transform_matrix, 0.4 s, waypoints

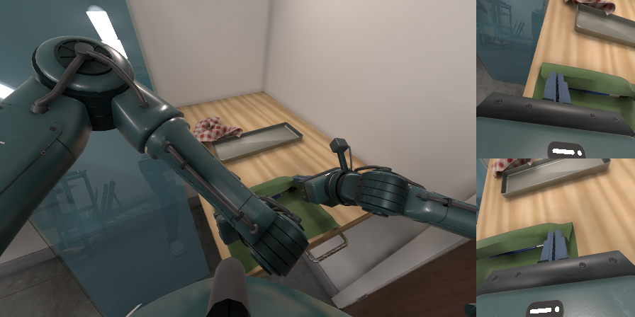R 441 -181 872, 71 29 -64, 37 -93 0, 2. L 366 2 872, 71 29 -65, 38 -93 0, 2. Base. Head -2 42. Camera 113 -3 1250, 74 -3 -67, -4 -100 0
right matrix: 0.596 0.374 0.710 0.441 0.242 -0.927 0.286 -0.181 0.766 0.001 -0.643 0.872; gripper: 0.002
left matrix: 0.597 0.379 0.707 0.366 0.246 -0.925 0.289 0.002 0.764 0.002 -0.645 0.872; gripper: 0.002
base: 0.000 0.000 0.000
head: -0.035 0.731

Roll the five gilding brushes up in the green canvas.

right matrix: 0.581 0.374 0.723 0.439 0.239 -0.927 0.289 -0.182 0.778 0.005 -0.628 0.867; gripper: 0.004
left matrix: 0.578 0.379 0.722 0.364 0.235 -0.925 0.298 0.001 0.781 -0.002 -0.624 0.868; gripper: 0.005
